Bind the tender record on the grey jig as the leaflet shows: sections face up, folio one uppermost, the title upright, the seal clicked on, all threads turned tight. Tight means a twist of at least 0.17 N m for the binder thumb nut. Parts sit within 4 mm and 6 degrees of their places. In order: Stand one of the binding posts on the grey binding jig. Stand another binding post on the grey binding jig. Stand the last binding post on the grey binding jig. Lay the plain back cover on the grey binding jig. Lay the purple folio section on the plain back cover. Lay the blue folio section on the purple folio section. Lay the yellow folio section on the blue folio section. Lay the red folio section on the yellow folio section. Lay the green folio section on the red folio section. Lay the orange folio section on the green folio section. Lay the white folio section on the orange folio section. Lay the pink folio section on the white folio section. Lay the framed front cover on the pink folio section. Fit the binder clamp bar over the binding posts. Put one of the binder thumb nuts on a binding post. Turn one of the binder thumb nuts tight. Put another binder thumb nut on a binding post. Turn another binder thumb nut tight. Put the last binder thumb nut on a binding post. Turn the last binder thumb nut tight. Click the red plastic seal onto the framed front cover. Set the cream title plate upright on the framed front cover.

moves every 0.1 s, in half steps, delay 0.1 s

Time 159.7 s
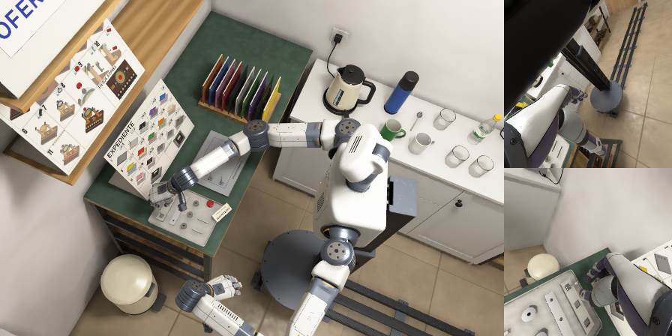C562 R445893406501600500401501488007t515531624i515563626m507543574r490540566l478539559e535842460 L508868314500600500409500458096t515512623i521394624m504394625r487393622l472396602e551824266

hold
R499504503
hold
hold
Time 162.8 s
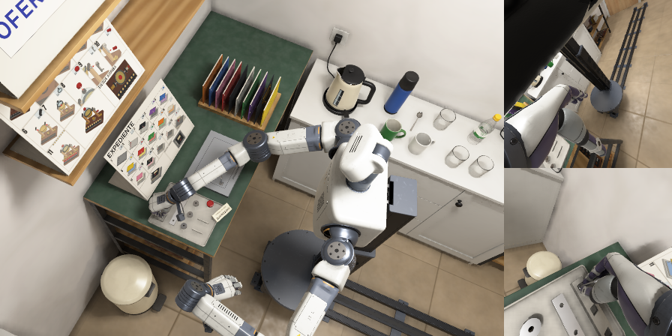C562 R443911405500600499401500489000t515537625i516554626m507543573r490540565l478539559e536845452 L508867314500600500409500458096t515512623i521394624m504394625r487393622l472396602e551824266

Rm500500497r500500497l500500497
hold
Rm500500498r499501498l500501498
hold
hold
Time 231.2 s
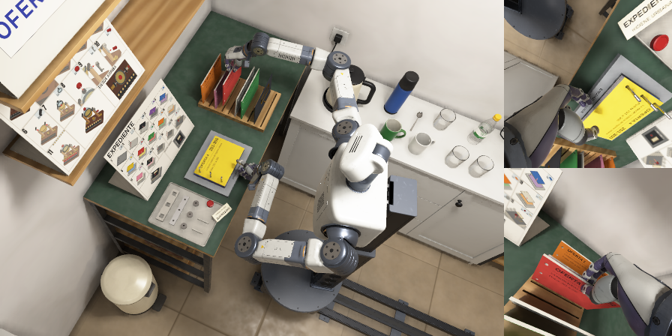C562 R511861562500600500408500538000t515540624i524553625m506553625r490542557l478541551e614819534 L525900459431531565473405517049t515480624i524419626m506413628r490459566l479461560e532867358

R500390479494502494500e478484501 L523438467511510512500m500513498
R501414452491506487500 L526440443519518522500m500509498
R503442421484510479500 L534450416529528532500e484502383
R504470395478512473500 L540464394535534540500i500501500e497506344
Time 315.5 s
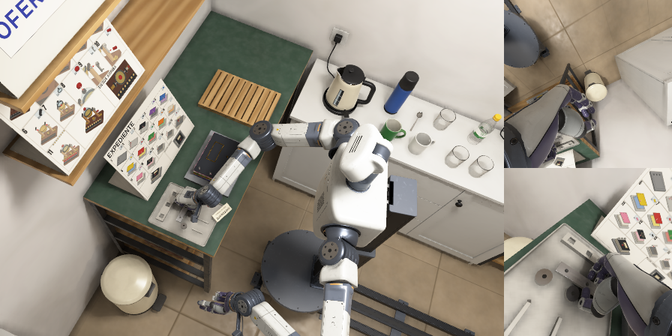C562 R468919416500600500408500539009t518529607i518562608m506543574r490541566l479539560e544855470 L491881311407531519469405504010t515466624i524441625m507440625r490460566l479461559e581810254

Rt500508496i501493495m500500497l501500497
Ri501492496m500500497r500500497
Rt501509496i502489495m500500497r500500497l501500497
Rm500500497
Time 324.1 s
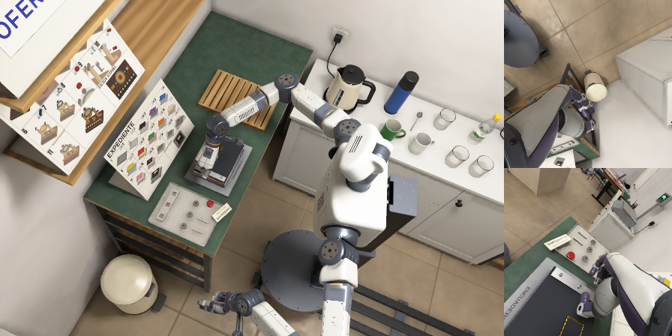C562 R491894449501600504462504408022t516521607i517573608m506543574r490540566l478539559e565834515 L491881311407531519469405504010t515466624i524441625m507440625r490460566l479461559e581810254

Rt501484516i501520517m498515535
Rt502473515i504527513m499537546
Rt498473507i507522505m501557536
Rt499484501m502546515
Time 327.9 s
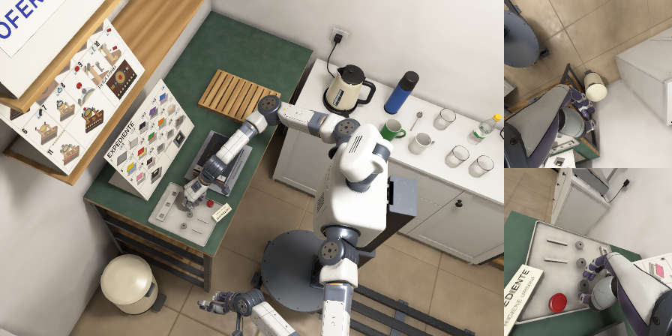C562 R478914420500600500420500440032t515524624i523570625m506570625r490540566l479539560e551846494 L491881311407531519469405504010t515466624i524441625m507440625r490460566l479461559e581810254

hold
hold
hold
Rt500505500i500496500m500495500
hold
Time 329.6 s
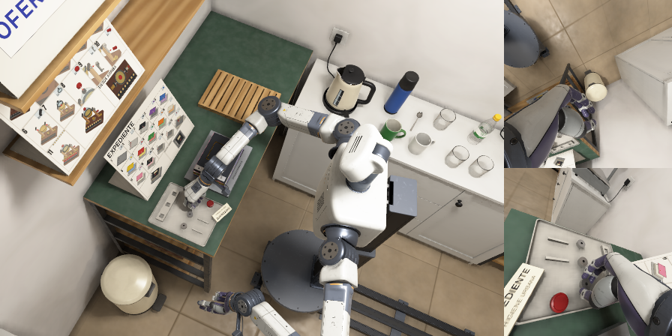C562 R478915420500600501420500440016t516533623i524564625m506563625r491540559l479540553e551847494 L491881311407531519469405504010t515466624i524441625m507440625r490460566l479461559e581810254

R501468506500494500500t500511497i499493498
R501456515500482500500t500509497i499495498m500496498r499501499l500501499
R500448530500466500500r499501499l500501499
R502448545501450497500
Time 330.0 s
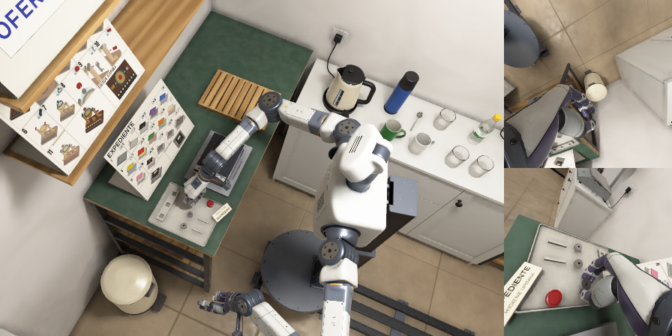C562 R478906423500600501429500430017t515532624i523564625m506563625r490541557l478541551e551841498 L491881311407531519469405504010t515466624i524441625m507440625r490460566l479461559e581810254

R501450556501440497500t500514496i499492498m500494498r500501499
R501456561499432498500t501518494i499490497m500492497r500502499
R502462563499428498500t501519494m500491497
R504466562499428498500i498489497
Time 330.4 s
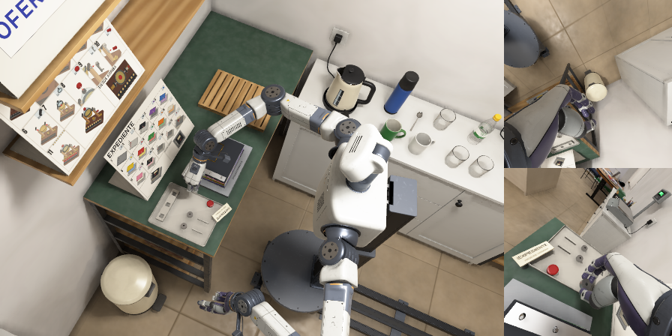C562 R479896436500600501470501405016t515533623i524564625m506563625r490543556l478542551e552837501 L491881311407531519469405504010t515466624i524441625m507440625r490460566l479461559e581810254

R504468562499426498500t501517494i498490497
R503472564499424498500t501515495i498491497m500492497e468482467
R502482558499430498500t501513496i499492498m500493497e466476462
R502494549499442498500t500512497i499493498m501494498
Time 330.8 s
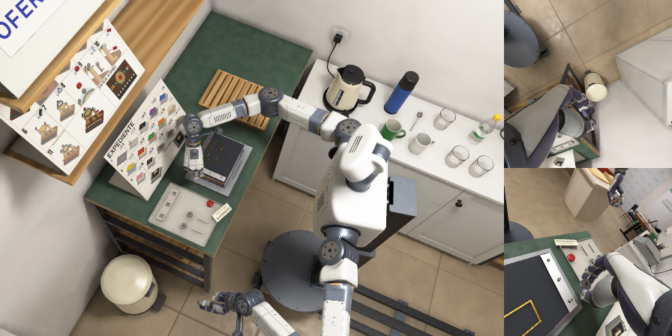C562 R479891449499600500523500403016t515532624i524564625m505563625r490543556l478542551e547834495 L491881311407531519469405504010t515466624i524441625m507440625r490460566l479461559e581810254

R502504538502458499500t500511497
R503510521502476499500t500510497i499494498m500495498
R502510508502490499500t500509497i499495498m500496498
Rt501507498i499496499
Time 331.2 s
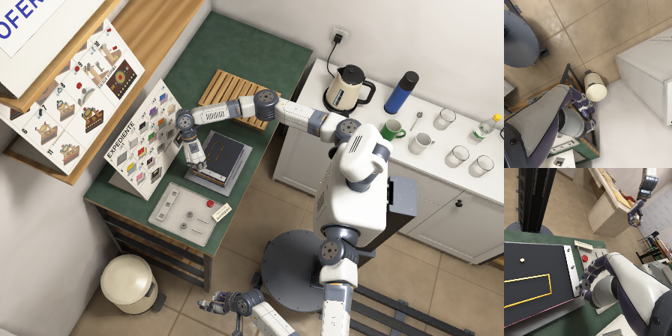C562 R480892454499600500543500410017t514531624i524563625m506563625r490543556l478542551e544834491 L491881311407531519469405504010t515466624i524441625m507440625r490460566l479461559e581810254

Rt501508498
R500500500502500499500t501511497i499494499m500495499
Rt501513496i499493498m500494498
Rt501512496
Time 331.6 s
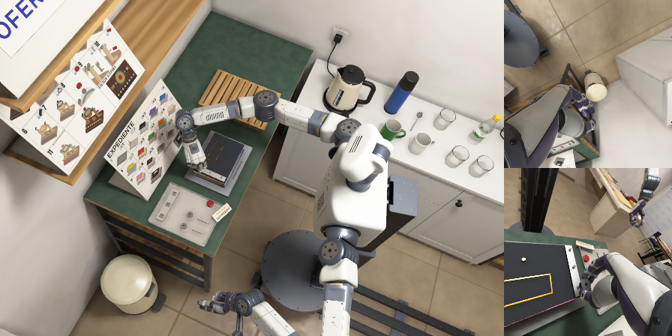C562 R480892454500600501543501410017t515531624i524564625m506563625r490543556l478542551e543834490 L491881311407531519469405504010t515466624i524441625m507440625r490460566l479461559e581810254

Rt501510497i499495498m500495498
Rm500496498
hold
Rt501512497i499494499m500494498
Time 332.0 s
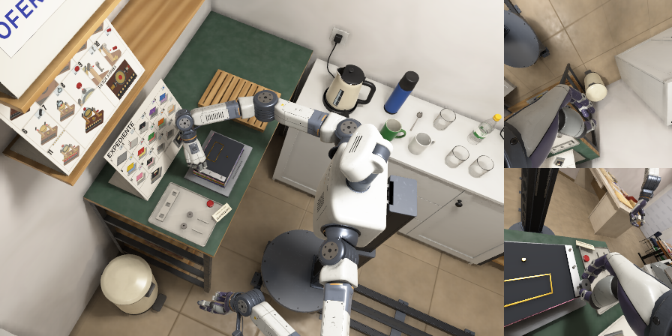C562 R480892454500600501543501410017t515531624i524564625m507563625r490543556l478542551e543833490 L491881311407531519469405504010t515466624i524441625m507440625r490460566l479461559e581810254

Rt502514496i498493498
R500502500i498492498m499493498
R500506500497500499500t501512497i499493498
R501508502496500500500t501511497m500495498
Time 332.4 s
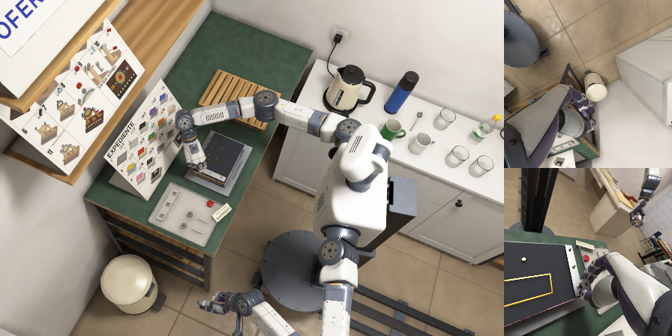C562 R480893454500600500543500410017t515532624i523564625m506562625r490543556l478542551e543834490 L491881311407531519469405504010t515466624i524441625m507440625r490460566l479461559e581810254

R499510503494500501500t501510497i499494498
R499512503t501508498i499496499m500497499
R500512500497500499500t500507498
R501510497t500507498
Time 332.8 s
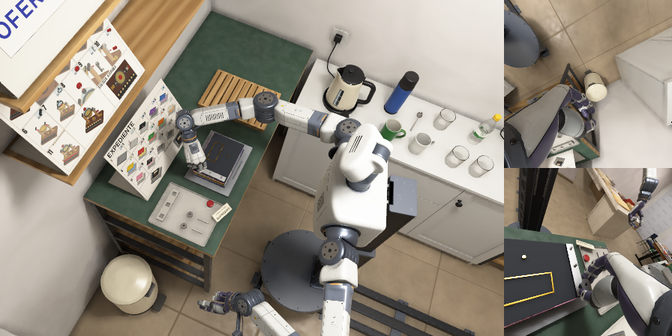C562 R480895455500600497543497410017t515531624i524564625m506563625r490543556l478542551e544835490 L491881311407531519469405504010t515466624i524441625m507440625r490460566l479461559e581810254

R499510498t500506499i499496499m500497499
R500510500500506500500
R501508502500522500500
R501506502498546501500t500505498i499497499m500498499r500499501l500500501
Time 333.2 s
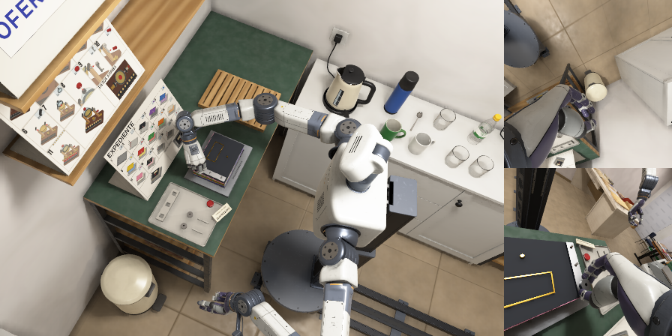C562 R480897454500600497539497408018t515531624i523564625m506563625r490543556l478542551e544836489 L491881311407531519469405504010t515466624i524441625m507440625r490460566l479461559e581810254

R503504501501576502500t501504499i500498499e562510580
R504504503501598502500t501503499m500499499r500499502l501499502
R503502501498598501500t502506499i499497499m500497499e574490581
R503502501498590501500t502511497i499494499m500495498
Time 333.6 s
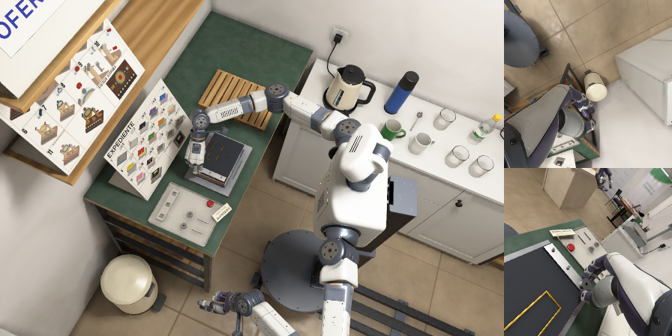C562 R480898455498600498482498402018t514531624i524564625m506563625r490542558l478541552e556838504 L491881311407531519470405504010t515466624i524441625m507440625r490460566l479461559e581810254

R502502499498582501500t503516495i499492498m500492497r500500499l500500499e544472547
R502502499499570503500t503514496m500493497r500501498
R502502499501564502500l500501499e512470518
R502502499500562500500t503512497m500494498l500501499
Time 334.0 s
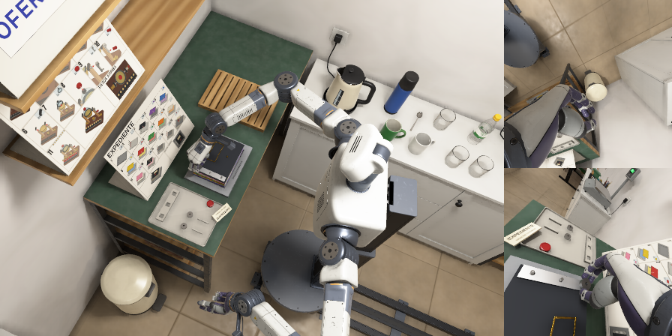C562 R480898455496600500431497428016t514532624i524564625m506562625r490543557l478541552e565833515 L491881311407531519469405504010t515466624i524441625m507440625r490460566l479461559e581810254

R502502499498564501500t503511497
R502502499498564501500t503510497i498493498m500495498
R501502497500564500500t503509498i499494499
R499502498500574500500t503508498i499495499m500496499e482524480
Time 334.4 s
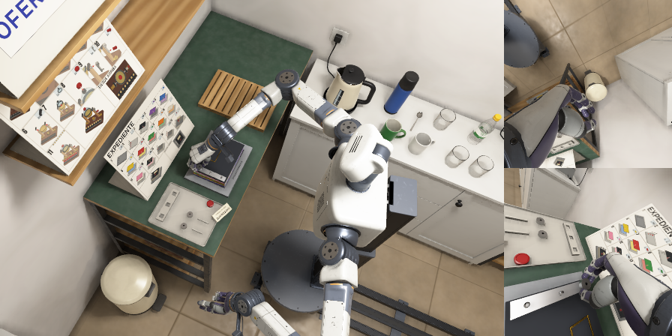C562 R480898454496600501404497472017t514532624i524564625m506562625r490543556l478542551e566833516 L491881311407531519469405504010t515466624i524441625m507440625r490460566l479461559e581810254

R499502498500590500500t503507498
R498502496500602500500t502506499i499496499m500497499
R498502496502610499500t502505499m500498499e442536431
R497502499502614499500i499497499r500500501l501499501
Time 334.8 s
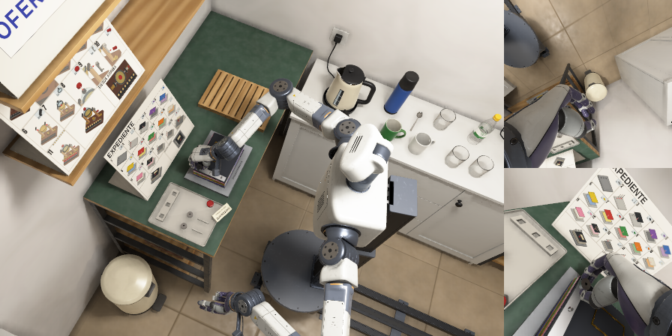C562 R480898454497600502406496533018t515531624i524564625m507562625r490543556l478542551e561838510 L491880311407531519469405504010t515466624i524441625m507440625r490460566l479461559e581810254

R497502499502616499500t502505499r500499501e436530407
R499502498502614499500t502504499r500499502l501499502
R499502498502610499500t502505499
R499504498501604497500t502507498l500500501e448498410
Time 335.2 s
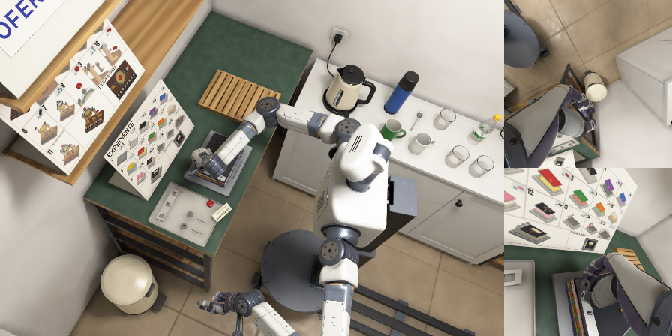C562 R480898454499600504463496593018t515530624i523563625m507562625r490542558l479541553e548845491 L491881311407531519469405504010t515466624i524441625m507440625r490460566l479461559e581810254

R501502497501586497500t503508498i500497499e450460434
R499500498501564497500t503509498i500496499m500497499r500501499l500501499e462452455
R500500500501536497500t503511497i499494498m499496498r500501498
Rm499495498l500501498
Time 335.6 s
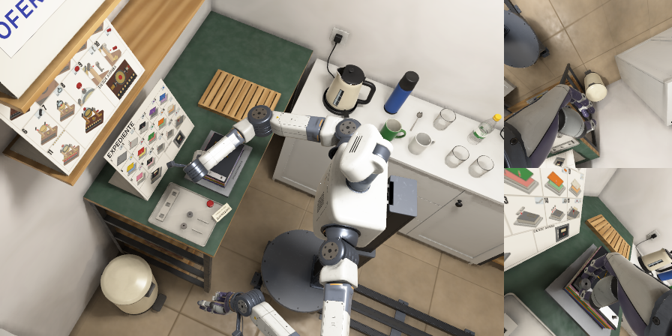C562 R480898454501600504518496598018t515531624i524564625m507563625r490543558l478541553e539840477 L491881311407531519469405504010t515466624i524441625m507440625r490460566l479461559e581810254

hold
Rt503512497r499500499
Rt503513496i499493498
Rt502513496
hold
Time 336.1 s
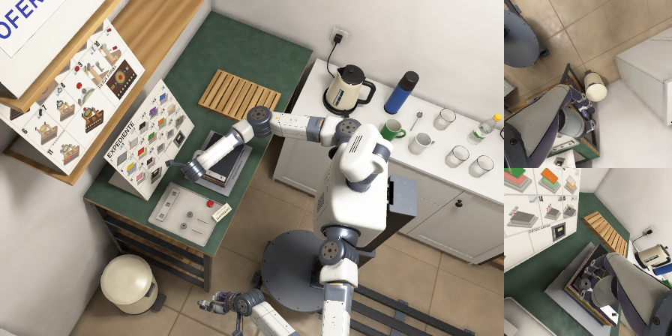C562 R480898454502600504521496598017t515531624i523564625m506562625r490543556l478542551e539840476 L491881311407531519469405504010t515466624i524441625m507440625r490460566l479461559e581810254

hold
Rt501506498i500496499m500497499e498492501
R500498500500494500500t501500500i500499500m500499500
R500498500500470500500t500498500i500502500m500502500e504484525
R502496499500440500500t500496500i500504500m500504500
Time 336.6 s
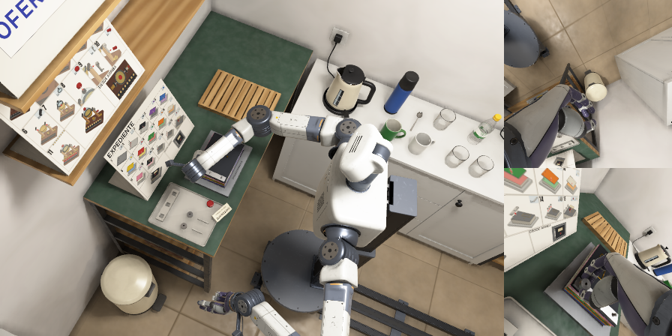C562 R480898454502600504519496598018t515530624i524564625m506562625r489543556l478542551e538839476 L491881311407531519469405504010t515466624i524441625m507440625r490460566l479461559e581810254

R503496501499416498500t500494500i500506500m500507500r500499502l500499501
R503500501499400498500t500495500i500505500m500507500r500499504l501498505e531468579
R503500501500394500500i500502500m500504500l500499503
R503500501500394500500r500499506l501498503
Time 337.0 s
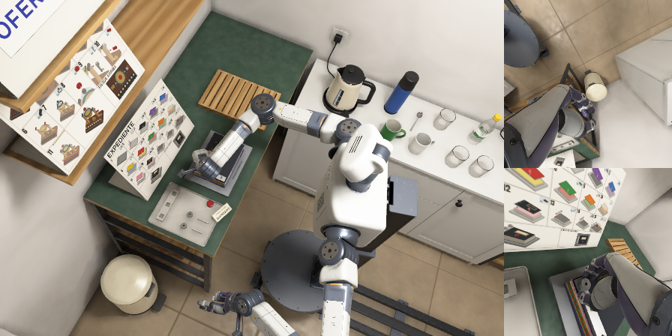C562 R480897454500600505453496588031t515524624i523571625m506570625r490542559l478540554e545832494 L491881311407531519469405504010t515466624i524441625m507440625r490460566l479461559e581810254

R503500501499392498500l501498503e558470585
R504500503497394499500r500499504
R502498504498394501500e560470568
R502500504498396501500r500500502l500500502
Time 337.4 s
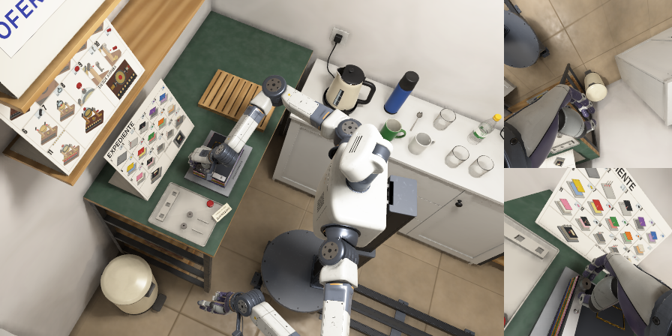C562 R481897454497600504404497526032t515524624i523570625m506570625r490540564l479538557e557825510 L491881311407531519469405504010t515466624i524441625m507440625r490460566l479461559e581810254

R499498503497412499500
R497500504497428499500e517466518
R496500502497436499500l500501501
R496498502498442501500
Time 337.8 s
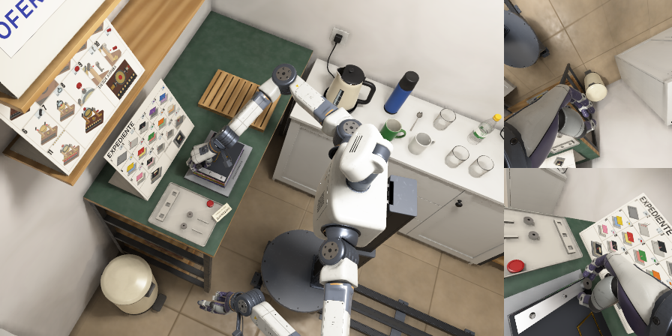C562 R481897454496600502405497470032t515524624i523570625m506570625r490541566l478538559e562820515 L491881311407531519469405504010t515466624i524441625m507440625r490460566l479461559e581810254

R497498504498448501500
R497500504500452500500
R496498502500452500500e502538499
R498500501500450500500e506562499
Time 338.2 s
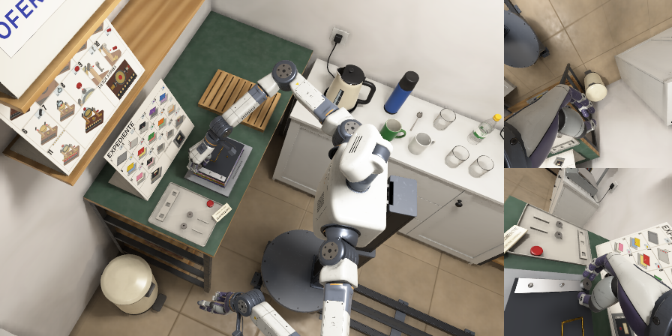C562 R481897454496600500427497432032t515524624i523570625m506570625r490541566l478539560e561819515 L491881311407531519469405504010t515466624i524441625m507440625r490460566l479461559e581810254

R499502503500438500500e503578489
R498500501500426500500e485584469
R498502501500414500500
R498502501500404500500
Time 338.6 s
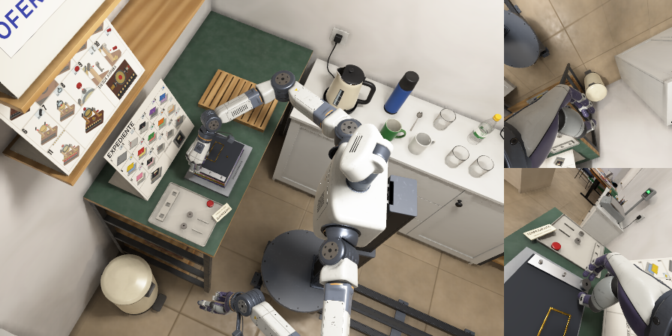C562 R480897455497600498461497408032t515524624i523570625m506570625r490541566l478539560e561832512 L491880311407531519469405504010t515466624i524441625m507440625r490460566l479461559e581810254

R497500499500400500500
R496498497502408499500
R497498499502432499500
R500498500502468499500
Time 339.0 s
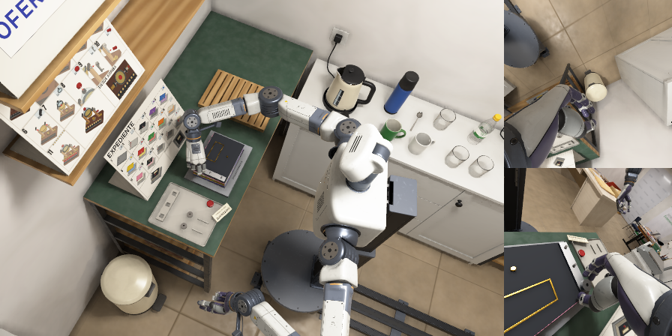C562 R480897454499600495530496405032t515524624i523570625m506570625r490541566l478539560e547836495 L491881311407531519469405504010t515466624i524441625m507440625r490460566l479461559e581810254

R501498502502490499500
L501498502
R498500501
hold
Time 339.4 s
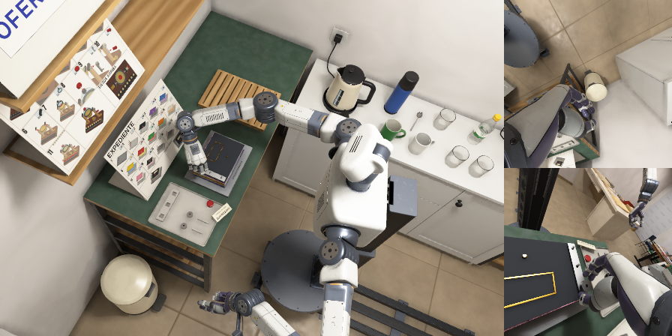C562 R480897454500600495544496410032t515524624i523570625m506570625r490541566l478539560e544835490 L491880311407531519469405504010t515466624i524441625m507440625r490460566l479461559e581810254

Rt500504500i500496500m501496500
R500502500
R500502500501502502500i500496500m500496500
R500504500500506500500t500503500i500496500m500496500
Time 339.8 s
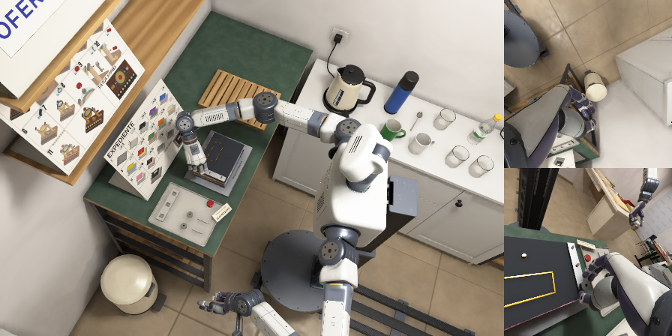C562 R480897454500600496543496410025t515527624i523567625m507567625r490541566l478539560e544835490 L491881311407531519469405504010t515466624i524441625m507440625r490460566l479461559e581810254

R500502500500528500500t500503500i500496500m500496500
R500502500500566500500t500503500
R503500501501596502500t500507498i500497499m500497499r500500499l501500499e576500598
R504500500501606502500t502519494i499492497m499492496r500500497l501500497
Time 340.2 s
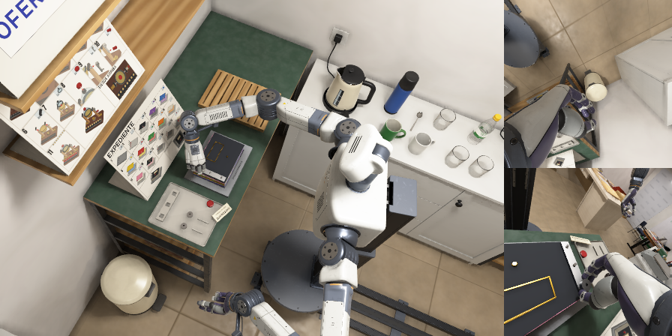C562 R480898454499600497511498401020t515529624i524563625m507564625r490541566l478539560e553836503 L491881311407531519469405504010t515466624i524441625m507440625r490460566l479461559e581810254

R504498498498600501500t503526490i498488496m499487494e564472572
R501498497496580502500t504523491i498489496r500500497l501500497e538452550
R501498497497562504500i498488496m500487495r500500497e517436532
R501498497499554503500t503521493l501501498
